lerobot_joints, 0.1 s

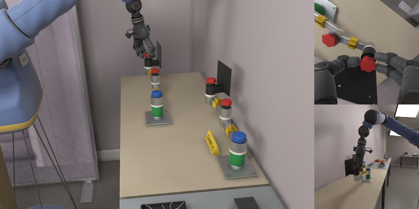R joints 124 -3 -112 100 -66 18 80, 688 214 205, 20 -4 -98, -37 92 -11, 32, tips 0 -26 158, 15 26 159, -15 32 159. Torso joints 652. Base. Camera 447 -1354 712, 16 88 -44, 98 -19 -3
{"j1.pos": 124.0, "j2.pos": -2.9, "j3.pos": -111.6, "j4.pos": 100.0, "j5.pos": -66.3, "j6.pos": 18.3, "j7.pos": 79.6, "grip.pos": 21, "thumb_x.pos": 0.0, "thumb_y.pos": -26.0, "thumb_z.pos": 158.1, "index_x.pos": 15.2, "index_y.pos": 26.2, "index_z.pos": 159.1, "middle_x.pos": -15.2, "middle_y.pos": 31.5, "middle_z.pos": 159.5, "t1.pos": 651.7, "forward.pos": 0.0, "left.pos": 0.0, "turn_left.pos": 0.0}

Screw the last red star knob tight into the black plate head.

{"j1.pos": 124.3, "j2.pos": -2.9, "j3.pos": -111.9, "j4.pos": 100.0, "j5.pos": -65.7, "j6.pos": 18.6, "j7.pos": 74.8, "grip.pos": 8, "thumb_x.pos": 0.0, "thumb_y.pos": -12.7, "thumb_z.pos": 151.6, "index_x.pos": 15.2, "index_y.pos": 16.0, "index_z.pos": 155.0, "middle_x.pos": -15.2, "middle_y.pos": 21.3, "middle_z.pos": 155.3, "t1.pos": 651.4, "forward.pos": 0.0, "left.pos": 0.0, "turn_left.pos": 0.0}
